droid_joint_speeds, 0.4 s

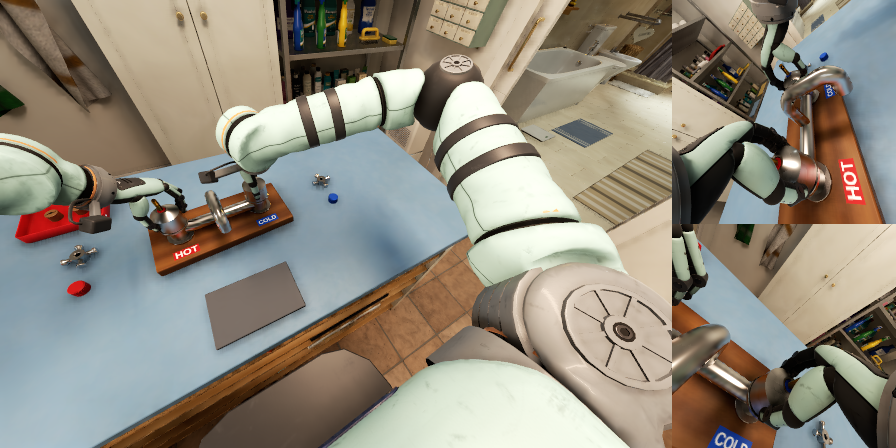R joints 103 51 -89 105 85 -87 117, 559 -91 92, 0 0 -100, 99 -12 0, 44, tips 13 11 105, 20 67 105, 6 67 105. L joints 101 60 -91 101 103 -44 25, 546 85 91, 0 -1 -100, -62 78 0, 43, tips 12 -10 104, 21 -65 105, 5 -67 105. Torso joints 212. Base. Camera 148 -40 466, 49 -36 -79, -49 -87 8

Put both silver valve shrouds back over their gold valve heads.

[0.00, 0.01, 0.00, 0.01, -0.01, 0.01, -0.03, 0.41, -0.004, -0.039, 0.005, 0.003, 0.019, 0.002, 0.000, 0.019, 0.003, 0.01, 0.00, -0.02, 0.02, -0.06, 0.00, 0.07, 0.41, -0.002, 0.036, 0.003, 0.003, -0.019, 0.001, 0.000, -0.019, 0.001, 0.000, 0.000, 0.000, 0.000]
